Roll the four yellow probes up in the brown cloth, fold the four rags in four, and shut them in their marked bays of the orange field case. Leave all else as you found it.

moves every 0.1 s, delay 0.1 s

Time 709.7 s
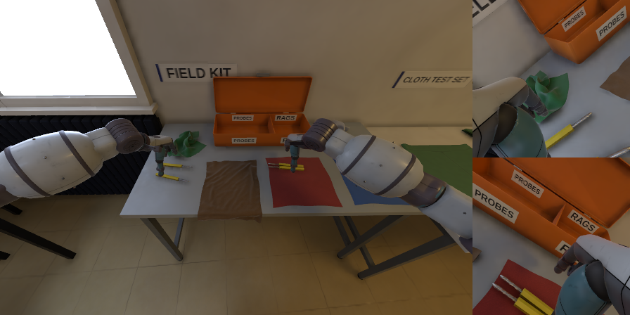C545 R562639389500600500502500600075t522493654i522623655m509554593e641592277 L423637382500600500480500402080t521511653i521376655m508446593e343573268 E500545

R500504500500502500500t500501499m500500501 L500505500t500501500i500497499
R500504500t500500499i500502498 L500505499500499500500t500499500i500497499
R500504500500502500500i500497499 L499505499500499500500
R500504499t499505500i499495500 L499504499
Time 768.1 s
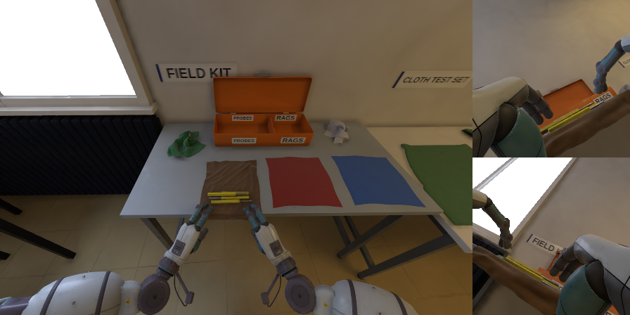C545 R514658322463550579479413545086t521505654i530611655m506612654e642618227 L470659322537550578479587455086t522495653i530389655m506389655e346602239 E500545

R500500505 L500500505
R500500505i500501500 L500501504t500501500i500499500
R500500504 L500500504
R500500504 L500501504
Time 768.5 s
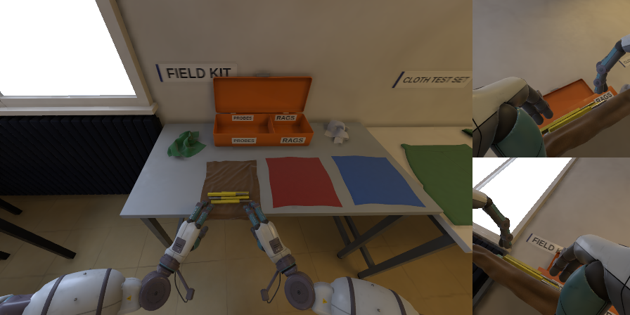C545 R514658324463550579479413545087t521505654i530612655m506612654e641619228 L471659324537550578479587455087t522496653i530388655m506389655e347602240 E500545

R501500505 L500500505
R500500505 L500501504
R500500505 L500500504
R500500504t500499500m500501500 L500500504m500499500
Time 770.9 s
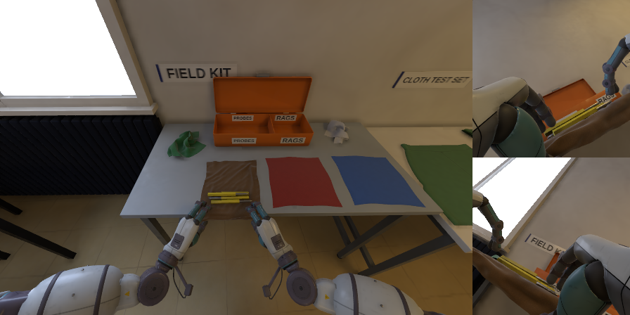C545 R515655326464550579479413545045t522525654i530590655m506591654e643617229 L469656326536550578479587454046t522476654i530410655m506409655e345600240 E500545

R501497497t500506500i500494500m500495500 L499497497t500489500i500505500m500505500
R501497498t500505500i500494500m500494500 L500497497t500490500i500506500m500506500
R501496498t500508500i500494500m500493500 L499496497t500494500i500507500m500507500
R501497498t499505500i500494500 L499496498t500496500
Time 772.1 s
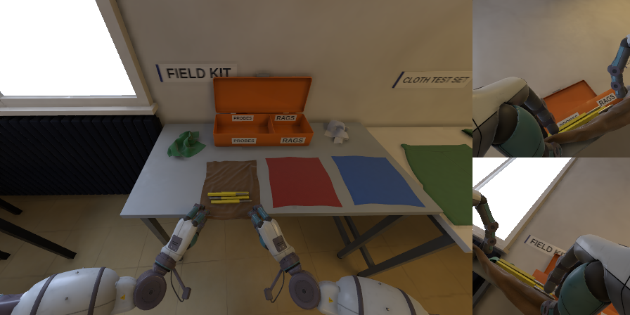C545 R516653324463550579479413545009t522545652i530572653m506576654e644616228 L469654324537550578479587455014t522458653i530424655m506423655e344599239 E500545

Rm500501501
Rt499490503i500507502
hold
Lt500499500
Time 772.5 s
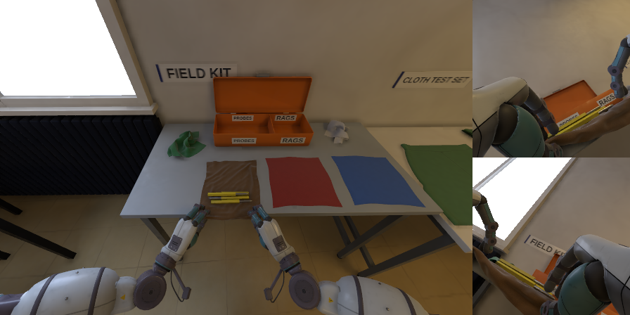C545 R516653324463550579479413545016t521539653i530576655m506576654e644616228 L469654324537550578479587455016t522460653i530424654m506424654e344599239 E500545

Lt500498500i500503500m500503500
L500498500t500493498i500503499m500501499
L500497500t500498500i500501500m500501500
L500497500t500498500i500502500m500503500
L500497500t500498501i500503501
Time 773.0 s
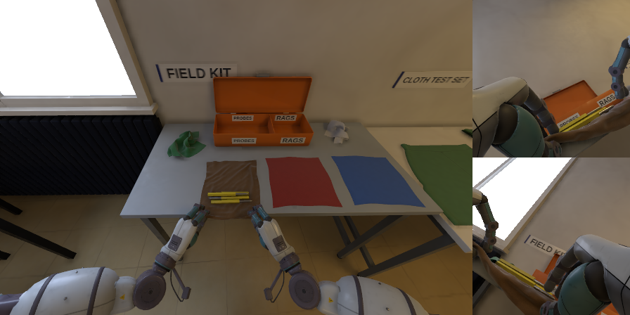C545 R516653324463550579479413545016t521539653i530576655m506576654e644616228 L469654324537550578479587455010t522456653i530426654m506425654e344599239 E500545

L500497500t500496500i500504500m500504500
Lt500496500i500505500m500504500
Lt500495500i500505500m500504500
Li500505500m500504500
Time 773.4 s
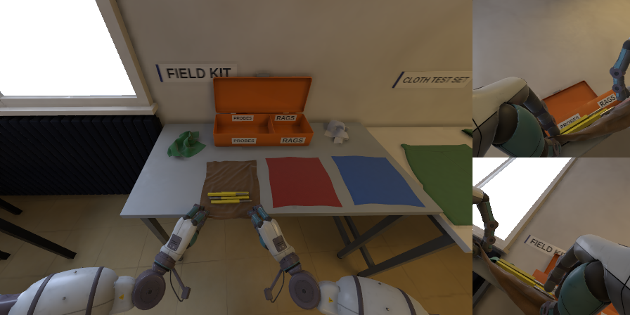C545 R516653324463550579479413545016t521539653i530576655m506576654e644616228 L469653324537550578479587455001t522452653i530431655m506431654e344598239 E500545

Lt500495500i500506500m500504500
Lt500493499i500507499m500504500
Lt500493499m500505500
Lt500497499i499504499m500505500
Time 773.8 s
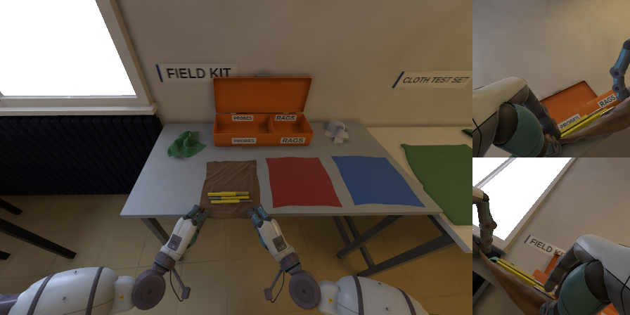C545 R516653324463550579479413545016t521539653i530576655m506576654e644616228 L469653324537550578479587455000t521451655i531433656m506434655e344598239 E500545

Lt501490497i499509497m500502499
Lt502480493i499515495m500505497
Lt503471489i499520492m501507495
Lt504471489i498521492
hold
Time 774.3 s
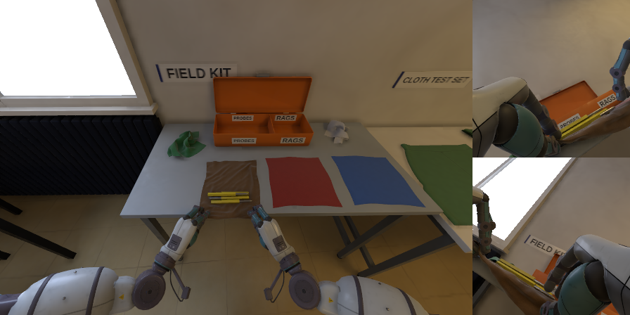C545 R516653324463550579479413545016t521539653i530576655m506576654e644616228 L469653324537550578479587455000t520450654i532435656m506436654e344598239 E500545

hold
L500500500t507471489m500508496
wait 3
R500500499t500498500i500502500m500502500
R500501498501500500500m500503500
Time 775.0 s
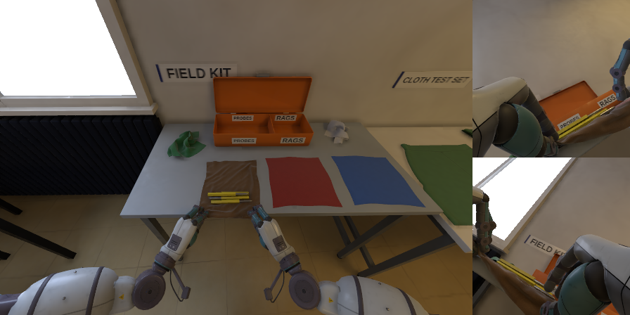C545 R516653324463550579479413545016t521539653i530576655m506576654e644616228 L469653324537550578479587455000t517451654i526435655m506436654e344598239 E500545

R500501496502499501500m500502500
R500502495503499501500t500496500i500504500m500504500
R500502495503500501500t500498500i500502500m500501500
R500503496502500501500t500496500i500504500m500504500
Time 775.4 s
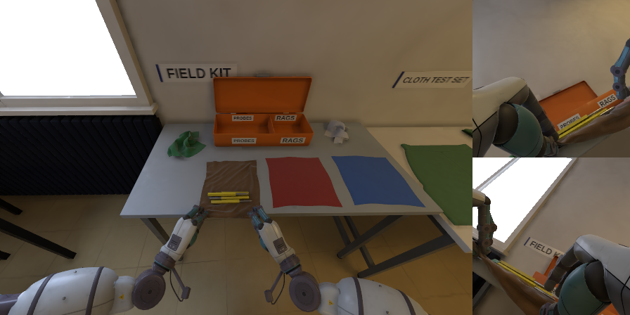C545 R516653323462547580479412543022t521537653i530579655m506580654e644616227 L469653324537550578479587455000t517451654i526435655m506436654e344598239 E500545

R500502497502500501500t500499500i500501500m500501500
R500502497503500501500t500496500i500504500m500504500
R500503497503500502500t500499500i500501500m500501500
R500503498t501495500i500504500m500504500
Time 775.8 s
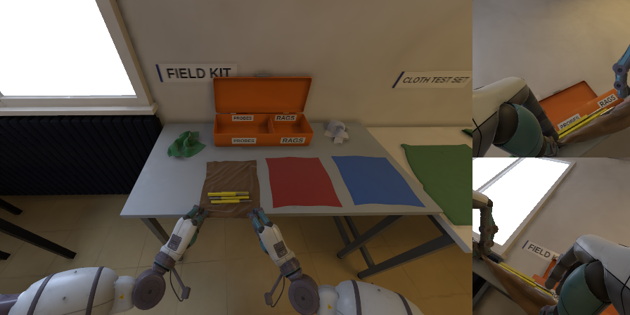C545 R516654321462544581481410539028t521534653i530583655m506583654e643617226 L469653324537550578479587455000t517451654i526435655m506436654e344598239 E500545

R500503499502500501500t501498500i500501500m500501500
R500503499503500501500t500496500i500504500m500504500
R500503499503500501500t500499500i500501500m500501500
R501503500502500501500t500496500i500504500m500504500
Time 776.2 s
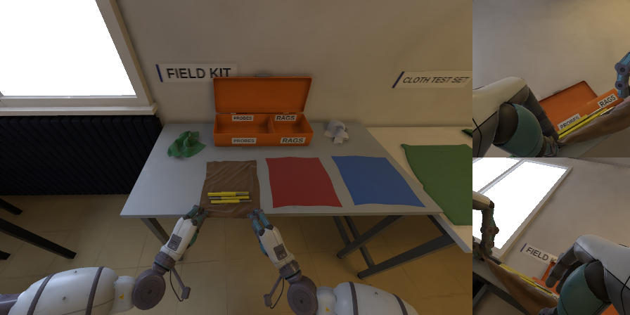C545 R516655321461540583482408536035t521530653i530586655m506586654e642618226 L469653324537550578479587455000t517451654i526435655m506436654e344598239 E500545

R501504500502500501500t500499500i500501500m500501500
R500504499503500501500t500496500i500504500m500504500
R499503499503500501500t500499500i500501500m500501500
R500503500502500502500t500495500i500504500m500504500
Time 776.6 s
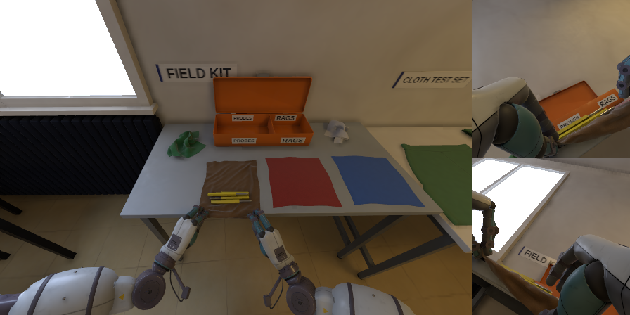C545 R516656320460536584484407533041t521527653i530589655m506589654e641619226 L469653324537550578479587455000t517451654i526435655m506436654e344598239 E500545

R500503500502500502500t500498500i500501500m500501500
R500503500502500501500t500496500i500504500m500504500
R500503499503500501500t500499500i500501500m500501500
R500504500t500496500i500504500m500504500
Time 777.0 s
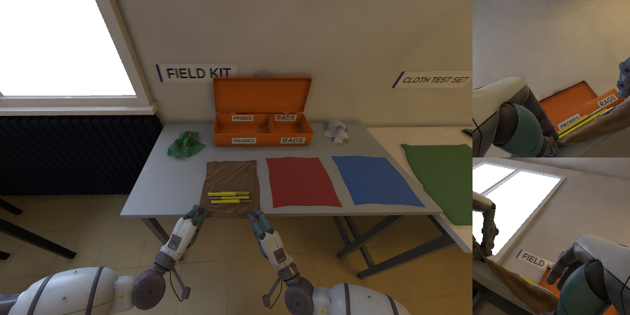C545 R516657320460533585486406530048t521524653i530592655m506592654e640620227 L469653324537550578479587455000t517451654i526435655m506436654e344598239 E500545

R500504500502500501500t500499500i500501500m500501500
R500503501503500501500t500496500i500504500m500504500
R500503502503500501500t500499500i500501500m500501500
R500503504502500501500t500495500i500504500m500504500
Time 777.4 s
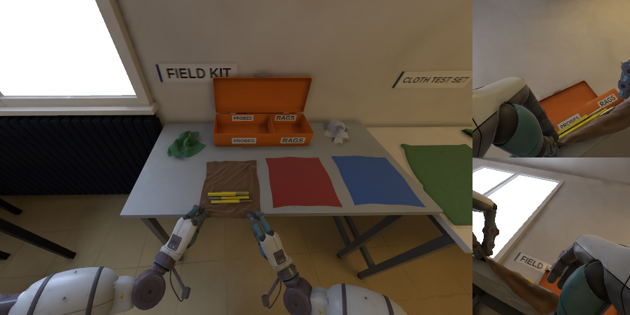C545 R516658320459529586487404526054t521521653i530595655m506595654e639622227 L469653324537550578479587455000t517451654i526435655m506436654e344598239 E500545

R500502505502500501500t501493500i500507500m500507500
R500501506t501490500i500509500m500509500
R500501506
R500500506
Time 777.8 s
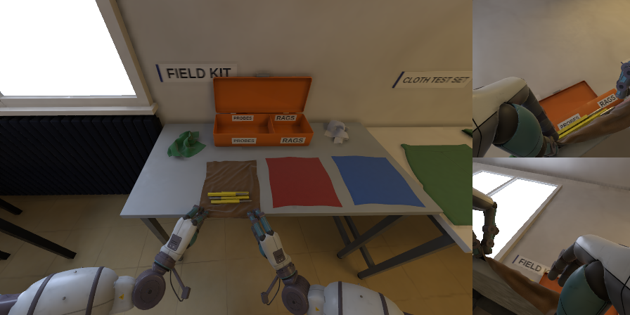C545 R516659322459526587488403523069t521513653i530603655m506603654e638623228 L469653324537550578479587455000t517451654i526435655m506436654e344598239 E500545

R500500506t500499500
R500500506
R501500506
R501500506
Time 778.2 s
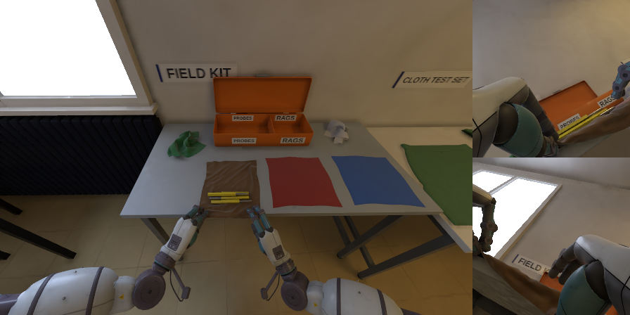C545 R516659325459526587488403523075t522510653i530606655m506606654e637623229 L469653324537550578479587455000t517451654i526435655m506436654e344598239 E500545

R500500506
R500500506
R500500506
R500500506
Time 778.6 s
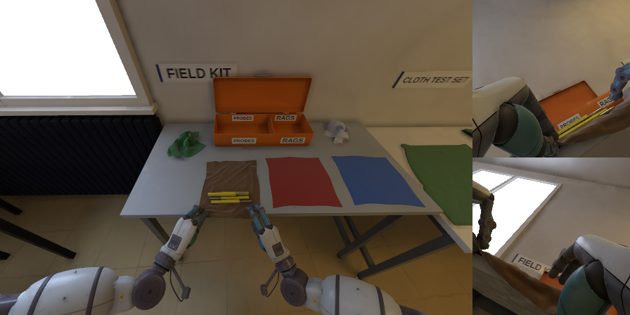C545 R516659327459526587488403523075t521510653i530606655m506606654e637623230 L469653324537550578479587455000t517451654i526435655m506436654e344598239 E500545

R499500506
R500499506
R500499506
R500500506
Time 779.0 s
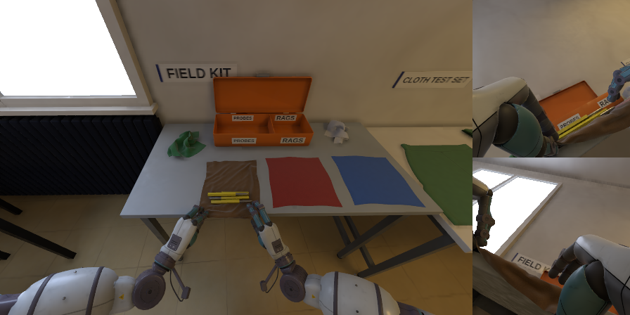C545 R516659330459526587488403523075t521510653i530606655m506606654e636624232 L469653324537550578479587455000t517451654i526435655m506436654e344598239 E500545

R500500506
hold
R500500501
hold
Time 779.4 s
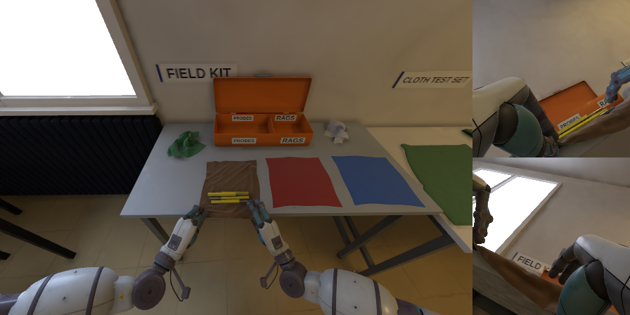C545 R516659332459526587488403523075t521510653i530606655m506606654e636624233 L469653324537550578479587455000t517451654i526435655m506436654e344598239 E500545

Lt506478493i503515495m501506498
R500500500500501501500t500502500i500499500m500498500 Lm501506497
R500498499t500505500i500496500m500495500 Lt506477492i502516494
R500496498t500506500i500494500 Lt506476492
R501495496m500495500
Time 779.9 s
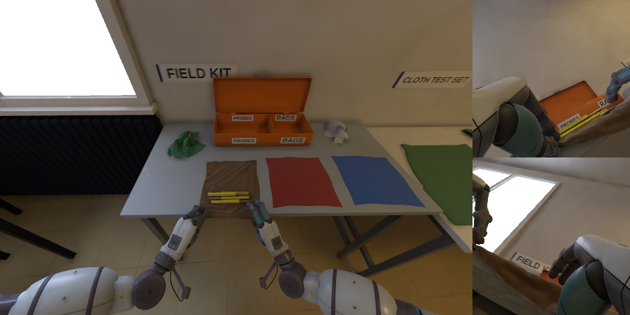C545 R516659332459526588489403523072t522512653i530604655m506604654e635624232 L469653324537550578479587455000t518451654i528436655m506436655e344598239 E500545

R501496495t500504500i500495500m500495500 Lt505475491i500517493
R500498494500501500500t500503500i500495500m500495500 Lm500507496
R500499495t500504500i500495500m500495500 Lt506475491i501518493
R500499494t500504500i500495500m500495500 Lt506474491m500508497
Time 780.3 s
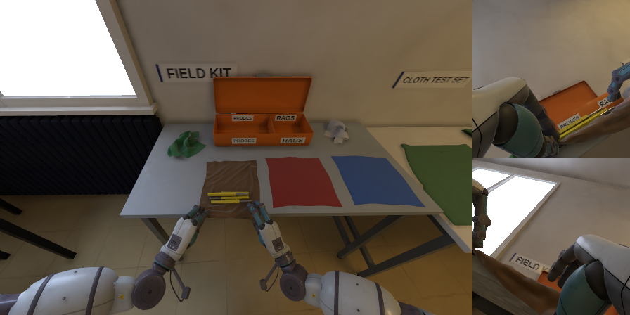C545 R516657329460526588489403524058t522517653i530596655m506596654e636624231 L469653324537550578479587455000t518450654i528435656m506435654e344598239 E500545

R500498494t500504500i500495500m500496500 Lt506474490
R500498494t500504500i500495500m500495500 Li497519493
R500498495499500500500t500504500 Lt504473489m501507496
R500498495498500499500t500504500i500496500m500496500 Li498519492
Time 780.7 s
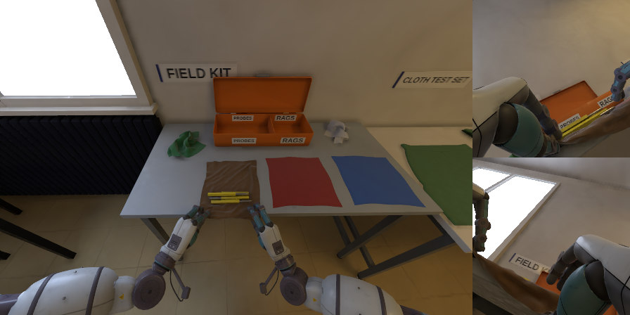C545 R516657327460526588489403524049t522522653i530591655m506591654e637623230 L469653324537550578479587455000t519450654i531435656m505437654e344598239 E500545

R500498495497500499500t500505500e506495500 Lt506471489
R500498495497499499500t499505500i500496500m500496500 Li500519492
R500497496498499499500t499505500 Lm501508496
R500498497498500499500t500501500m499500500 Lt505472489
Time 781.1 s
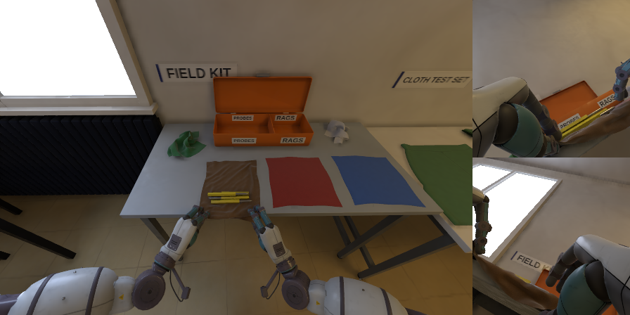C545 R516656325460529587488404527039t522527654i530587655m506587654e639621229 L469652324537550578479587455000t519450654i532436655m505436654e344598239 E500545

R500498498498500499500t501506499i500495499m500498500
R500498499498500499500t500501500i500498500m500499500
R500498500497500499500t500502500i500499500
R500499500497500499500t500507499i500496499m500498499
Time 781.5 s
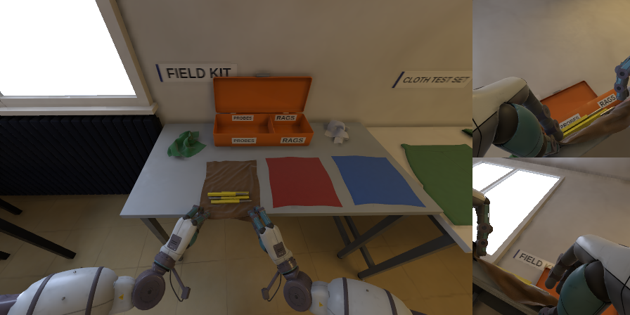C545 R516655324461533586487406530032t522531653i530583655m506584654e640620228 L469652324537550578479587455000t519449654i534437655m505437654e344598239 E500545

R500498500498500499500t500502500i500499500m500498500
R500498499498500499500t500501500i500499500m500499500
R499498499498500499500t500506498i500496499m500498499
R499498500497500499500t500501500i500499500m500498500
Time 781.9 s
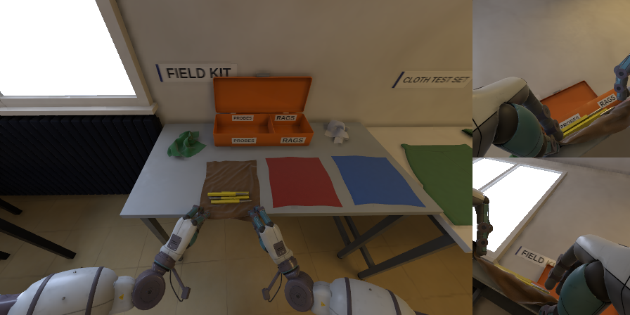C545 R516654324461536585485407533027t522535653i530581654m506583654e641619228 L469652324537550578479587455000t519449654i534437655m505437654e344598239 E500545

R500498500497500499500t500501500m500499500
R500498500498500499500t500505499i500498499m500499500
R500499500498500498500t500500501i500500501m500499501
R499499500498500499500i500501500m500501500
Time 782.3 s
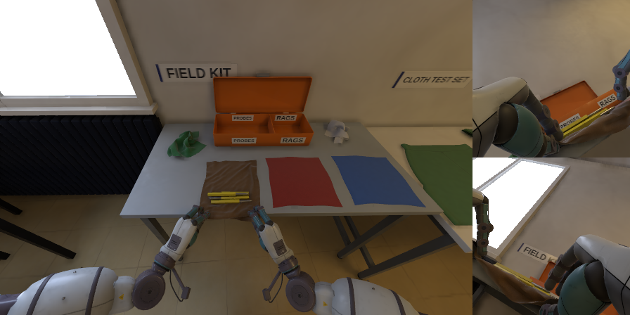C545 R516654324462540583484408537021t522538652i530579654m506581654e642618228 L469652324537550578479587455000t519449654i534437655m505437654e344598239 E500545

R500498500497500499500t500504499i500497499m500498499
R500498499t500501500i500498500m500497500
R500498500498500499500t500502499i500500501m500500501
R499499500498500499500t500505499i500498500m500499500
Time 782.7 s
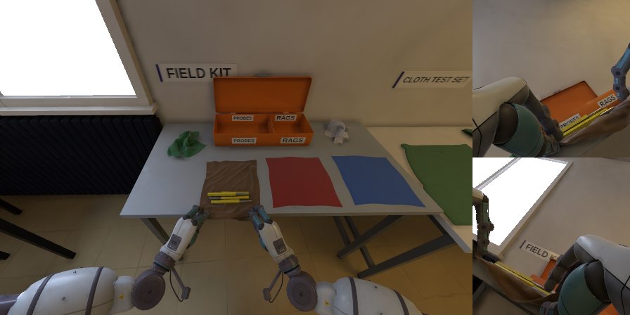C545 R516653324462543582483410540017t522541652i530577654m506579654e643617227 L469652324537550578479587455000t519449654i534437655m505437654e344598239 E500545

R499498500497500499500t500500501i500499500m500498500
R500498499498500499500t500500501i500498499m500498499
Rt501507498i500494498m500496499
R500500500t500499500i500500501m500498500
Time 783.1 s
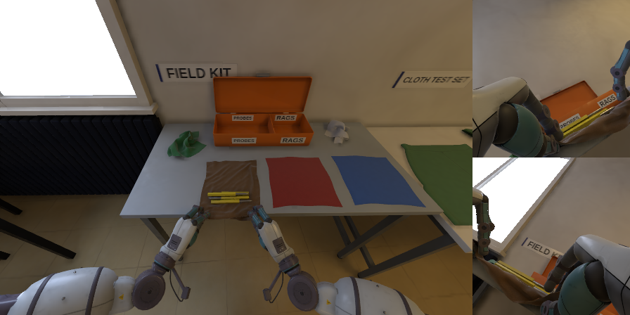C545 R516653324463547580481412543014t522541653i530575654m506577654e643617227 L469652324537550578479587455000t519449654i534437655m505437654e344598239 E500545

Rt500503499i500500501m500499500
Rt499495501i500504501m500501501
Ri500501500
R500499500499500500500t500499501i500499500m500498500
R500498500499500499500t500504499i500496499m500499499
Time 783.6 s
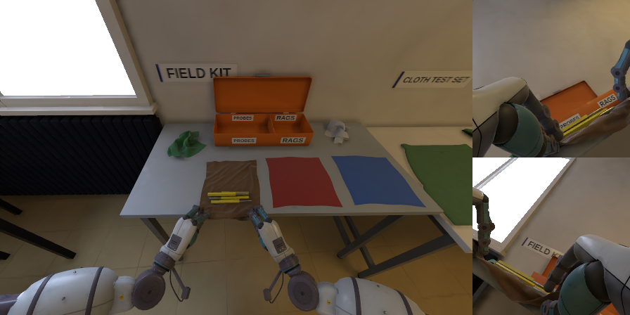C545 R516653324463547580481411542014t521542652i530576654m506576654e643617227 L469652324537550578479587455000t519449654i534437655m505437654e344598239 E500545

R500497500499499499500t500500501i500499500m500499500
R500497500498499499500t500502501i500498501m500496501
R500497501t500502501i500498501
R500497501498500499500t500505500i500495500m500495500
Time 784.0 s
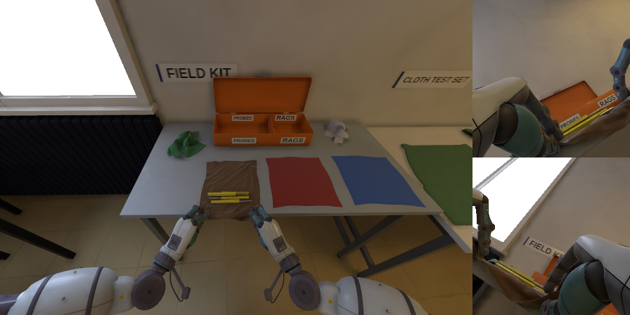C545 R516652324463549579480413544011t521542653i530574655m506574654e644616227 L469652324537550578479587455000t519449654i534437655m505437654e344598239 E500545

R500498500t500506500i500494500m500494500
Rt500505500i500494500m500494500
Rt500505500i500494500m500494500
Rt500505499i500493499m500494499
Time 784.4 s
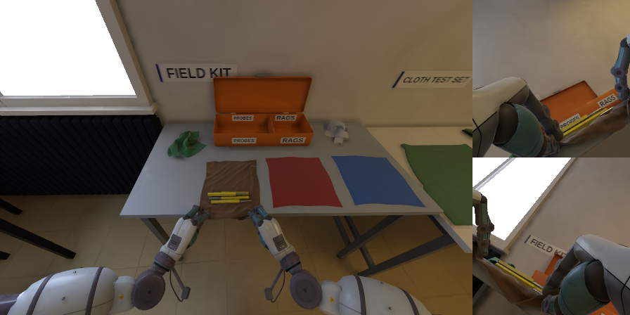C545 R516651324463550578479414546000t522549654i530567655m506567655e644615228 L469652324537550578479587455000t519449654i534437655m505437654e344598239 E500545

Ri500495499m500499499
Rt501514496i499490496m500497498
Rt502523492i499484494m501494497
Rt503527489i499481492m501492496
hold
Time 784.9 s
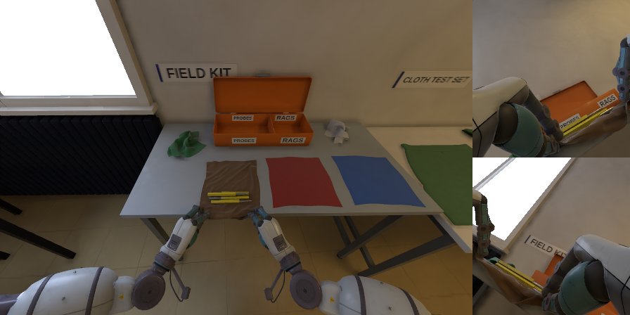C545 R516651324463550578479414546000t521550654i530566656m506562654e644615228 L469652324537550578479587455000t519449654i534437655m505437654e344598239 E500545

Rm500493497
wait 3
R500499500499500500500 L500499501499500500500
R500497501497500500500 L500497501497500500500
R500495502494500500500 L500495502494500500500
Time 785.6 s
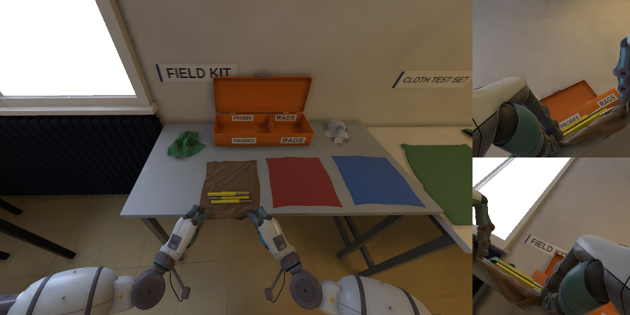C545 R516651324463552577479414547000t522551654i531565656m506561654e645615228 L469652324537552577479586453000t519449654i534437655m505437654e344598239 E500545

R500494503492500500500 L500494502492500500500t504479493i495513495m501506498
R501493503490500500500 L500493503490500500500
R501492503489500500500 L499493503489500500500
R500491503488500500500 L500492503488500500500t506477492i499516494m501506497
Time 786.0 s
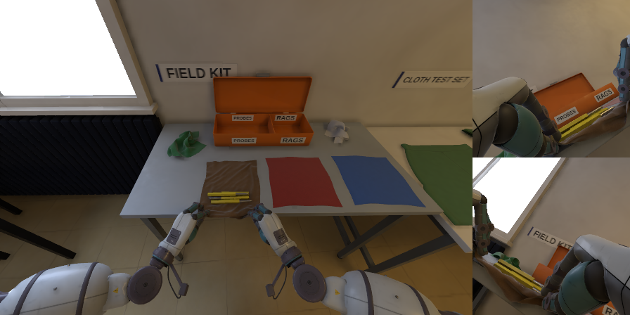C545 R516649325463560571479420556000t522551654i531565656m506561654e646613229 L469650325537560571479580444000t517449654i530436655m505436655e342595239 E500545

R500491504488500500500 L500492503488500500500t506476491e494484507
R500492505488500500500 L500492504488500500500t506475491i499517493m502507496
R500493505488500500500 L500492505487501500500t506472489i497518492m502508495
R500493505488500500500 L500493505487501500500i497519492
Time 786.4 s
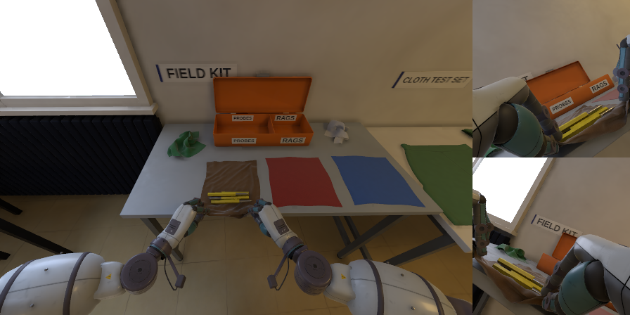C545 R516647326463572558479432571000t522551653i531565656m506561654e649608234 L469648326537572558479568429000t517449654i530436655m506436655e339588242 E500545

R501492506488500500500 L500493505488500500500
R501493506487500500500 L499495505488500500500
R500494506487500500500e504485523 L500495506487500500500
R500494507488500500500 L500495507487500501500
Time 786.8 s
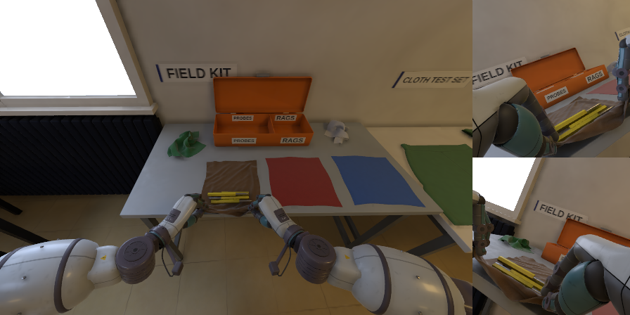C545 R516645328463581546479444580000t522551653i531565656m506561654e650604240 L468646328537580547479556420000t515449654i526435655m506434655e338584244 E500545

R500494508488500500500 L500495507488500501500
R500494507488500500500 L500494506488501500500
R500495507487500499500 L500495506487501500500
R501496507487500499500 L500496507487500500500
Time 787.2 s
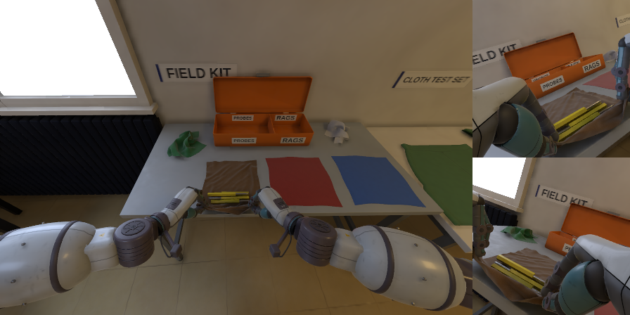C545 R516643330463587532479458588000t522551653i531566656m506561654e651599248 L469644330537587532479542412000t515449654i526435655m506434655e338579249 E500545

R501496508488500500500 L500497508487500500500
R501496509488501500500 L500497508488500500500e501486516
R500496509488500500500 L500496507488500501500
R500497509487500500500 L499497507487500501500
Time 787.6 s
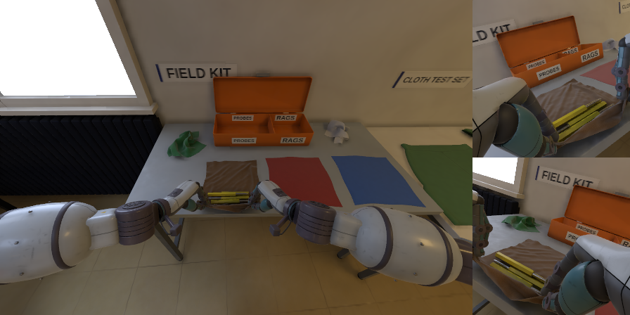C545 R516642332463592517479474594000t522551653i531566656m506561654e651594256 L469643332537591517479526406000t515449654i526435655m506434655e338574255 E500545

R500498509487500500500 L499498508487500500500
R500498509488500500500 L499498509488500500500
R500498509488500500500 L500498509488500500500
R501499509488500499500 L500499509487500501500
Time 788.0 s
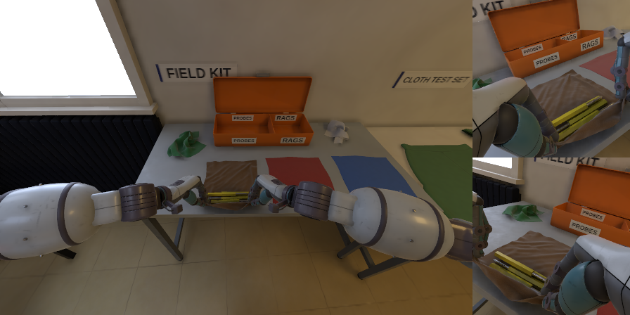C545 R516641335463593500479491597000t522552653i531566656m506561654e650590263 L468642335537593501479509403000t515449654i526435655m506434655e339570261 E500545

R501499509487500500500e495489519 L500499508487501500500
R500499509487500500500 L500500508487501500500
R500499509488500500500 L500500509488500500500
R500500509488500500500 L500500509488500501500e507491518
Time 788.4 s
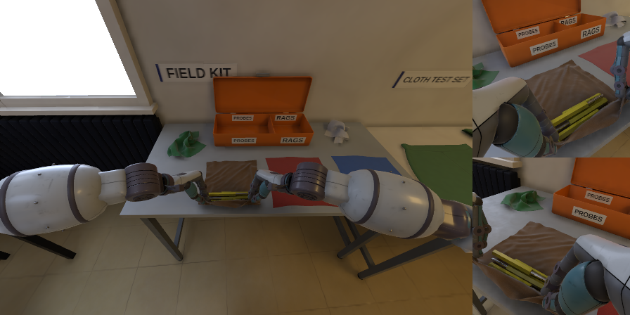C545 R516641338463591482479511597000t522552653i531566656m506561654e647586271 L469641338537591482479489403000t515449654i526435655m506434655e342566269 E500545

R501501510488500500500 L500500509488500501500
R501501510488500500500 L500501509488500500500
R500501509488500500500 L500502509487500500500
R500502509488501499500 L499502509487500500500
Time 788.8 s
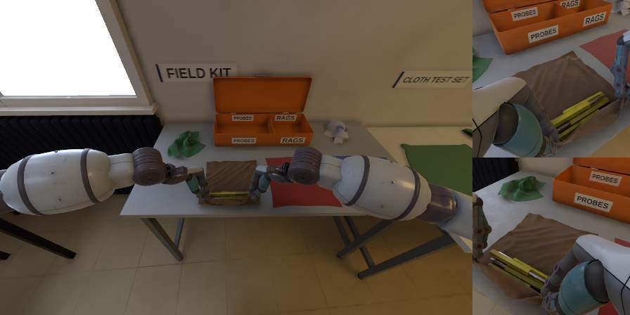C545 R516641340463587468478525594000t522552653i531566656m506561654e645585276 L469642340537587469479475406000t515449654i526435655m506434655e344564274 E500545

R500502509488500499500 L500501509488500500500
R500502508489500500500 L500502507489500500500
R500501507491500500500 L500502506491500500500
R500501505494500500500 L500501505493500501500
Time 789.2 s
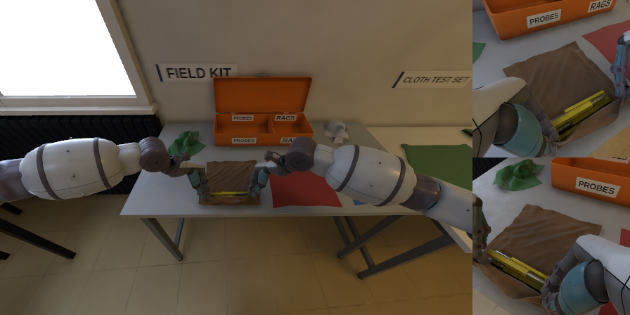C545 R516642343463581453479542588000t522552653i531566656m506561654e640585282 L469642343537580453479458412000t515449654i526435655m506434655e349564281 E500545

R500501503496500500500 L500500504496500501500
L500499502498500500500
R500500501499500500500 L500500500
hold
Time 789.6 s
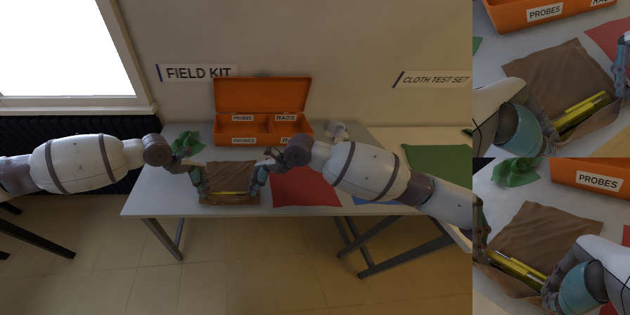C545 R516642344463579450479545587000t522552653i531566656m506561654e639585283 L469642344537578450479455413000t515449654i526435655m506434655e350564282 E500545

R500500500
hold
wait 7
R500500501499500500500 L500500501499500500500
R500501502498500500500 L500500502498500500500
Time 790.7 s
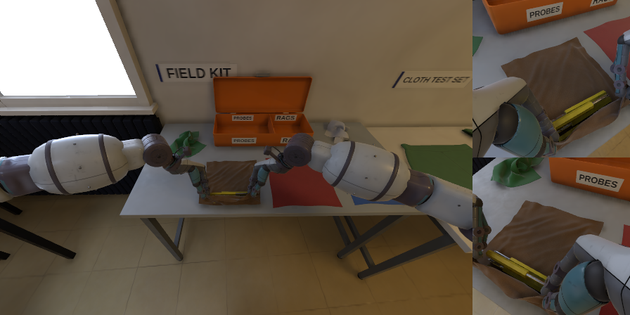C545 R516642344463579450479545587000t522552653i531566656m506561654e639585284 L468642344537578450479455413000t515449654i526435655m506434655e350564282 E500545

R500501504496500500500 L500501504497500500500e504498506
R500502505495500500500 L500502505495501500500e505497508
R501502507494500500500 L499502507494500500500
R502503507493500499500 L499503507493500501500
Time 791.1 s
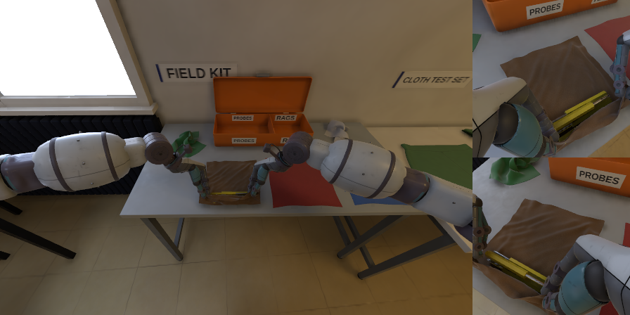C545 R516642345463576447479549584000t522552653i531566656m506561654e638585285 L469643345537576447478451415000t515449654i526435655m506434655e351564285 E500545

R502503508493500499500 L499503507492500501500
R501502508493500500500 L500502507492500500500
R501502507494500500500 L499501507494500500500
R501502505495500500500 L500501505495500500500
